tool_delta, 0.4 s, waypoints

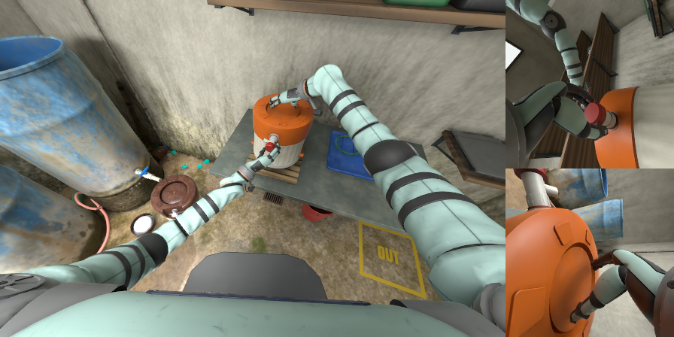R 124 394 600, 1 84 54, -99 -5 11, 81, tips 4 -9 103, 15 89 104, 5 87 106. L 64 450 432, 34 1 94, -70 67 25, 47, tips 13 -9 104, 20 -69 105, 6 -69 105. Base. Camera 1496, 0 80 60, 100 0 0

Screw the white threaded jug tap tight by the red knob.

R506499513501502499499t509502502i506497502m500500500 L503503502499499470501t500500500i500500500m500500500 B500500500
